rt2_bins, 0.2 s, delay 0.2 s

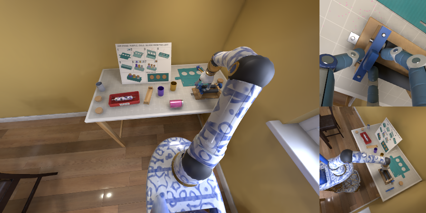R 561 -210 79, 18 2 -98, 1 -100 -1, 29, tips 0 -23 147, 20 12 147, -19 11 146. Base. Camera 12 145 643, 58 -5 -82, -9 -100 0

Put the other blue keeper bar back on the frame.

0 123 112 143 128 128 128 197 128 128 128 128 128 128 129 128 127 128 128 128
